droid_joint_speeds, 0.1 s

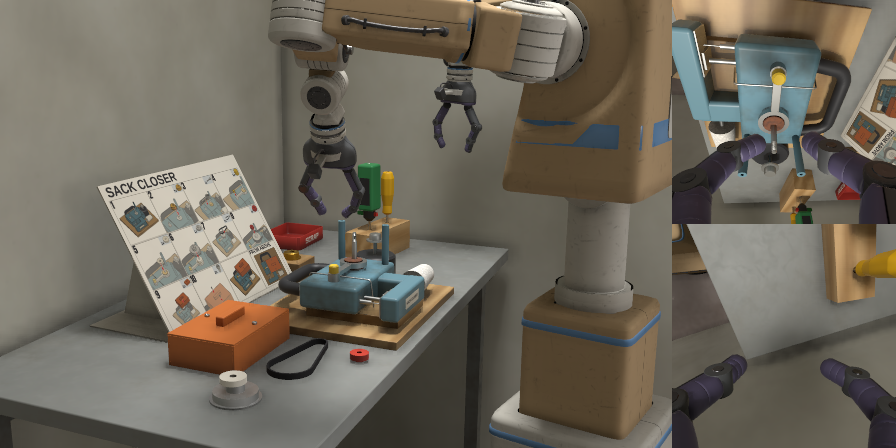R joints 113 35 -124 68 -75 22 129, 484 -397 250, 5 -2 -100, 99 -14 5, 58, tips 0 -38 146, 0 37 147. L joints 102 39 -110 109 -53 1 0, 419 174 203, 18 -34 -93, 94 34 5, 28, tips 0 22 146, 0 -22 146. Torso joints 599. Base. Camera -436 1338 512, 57 -79 -23, -81 -59 0

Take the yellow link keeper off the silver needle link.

[0.00, 0.00, 0.00, -0.01, 0.00, 0.00, 0.00, 0.54, 0.000, 0.000, 0.000, 0.000, 0.000, 0.000, -0.55, 0.60, 0.04, 0.20, 0.83, -0.34, -0.42, 0.82, 0.000, 0.000, 0.000, 0.000, 0.011, -0.001, 0.000, 0.000, 0.000, 0.00]
